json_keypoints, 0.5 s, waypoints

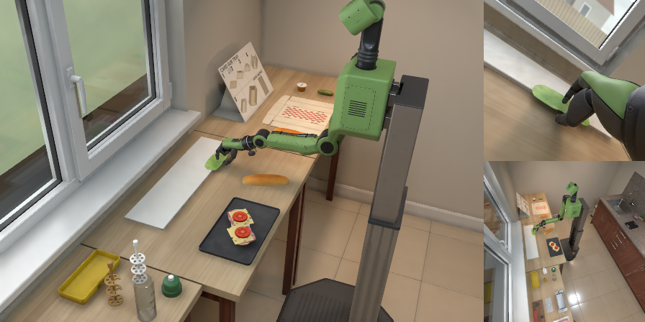R 614 -140 24, 39 3 -92, 92 -1 39, 16, tips 15 25 125, 15 68 126, 6 44 74, -10 40 66. Base. Camera -121 1639 1281, 28 -79 -55, -94 -35 2
{"arm": {"points": [566.3, -143.7, 134.1, 597.0, -139.8, 16.8, 630.0, -140.4, 30.9], "thumb": [15.3, 25.2, 124.9], "index": [15.3, 68.5, 125.7], "middle": [6.3, 43.7, 74.4], "ring": [-10.0, 40.3, 66.2]}, "base": [0.0, 0.0, 0.000]}

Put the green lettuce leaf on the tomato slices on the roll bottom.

{"arm": {"points": [569.0, -143.8, 132.6, 599.6, -140.0, 15.3, 632.4, -140.4, 29.3], "thumb": [15.4, 25.6, 123.8], "index": [15.2, 68.7, 125.7], "middle": [6.3, 43.7, 75.1], "ring": [-10.0, 40.3, 66.9]}, "base": [0.0, 0.0, -0.001]}
